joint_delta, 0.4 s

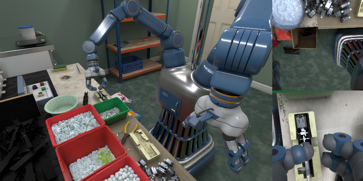R joints 3 44 -11 86 25 47 -19, 567 -168 76, 13 49 -86, 98 -18 5, 10, tips 0 -16 107, 15 16 109, -15 16 109. L joints 18 30 -7 70 -16 73 70, 500 440 209, 0 0 -100, 0 -100 0, 115, tips 0 72 116, 15 -71 117, -15 -71 117. Torso joints 23. Camera 795 560 510, -47 -71 -52, -83 55 -1

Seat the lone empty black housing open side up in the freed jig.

R473485468546545388609495t500500501i500500500m500498501
